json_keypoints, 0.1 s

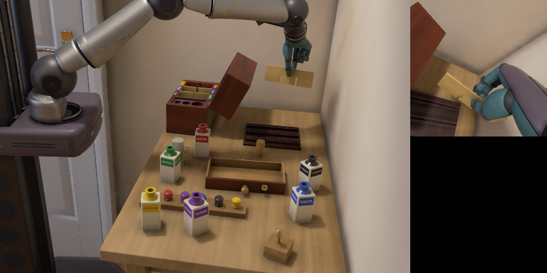R 719 233 215, 1 -1 -100, 36 93 -1, 0, tips 15 38 123, 23 53 125, 6 52 125, -11 43 56, -22 41 51. Base. Camera 443 -1122 667, 1 89 -45, 100 0 3
{"arm": {"points": [718.2, 234.7, 334.9, 715.2, 224.0, 215.0, 722.5, 242.6, 214.8], "thumb": [15.3, 38.3, 123.5], "index": [22.7, 52.9, 125.3], "middle": [5.8, 51.6, 125.4], "ring": [-10.5, 43.4, 55.6], "little": [-22.1, 41.5, 50.7]}, "base": [0.0, 0.0, 0.000]}

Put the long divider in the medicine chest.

{"arm": {"points": [730.3, 285.8, 357.6, 728.3, 276.1, 237.6, 738.7, 293.1, 237.8], "thumb": [17.2, 53.3, 117.6], "index": [21.3, 45.4, 122.3], "middle": [5.3, 43.6, 121.3], "ring": [-10.7, 43.7, 55.4], "little": [-21.4, 41.6, 51.5]}, "base": [0.0, 0.1, 0.000]}
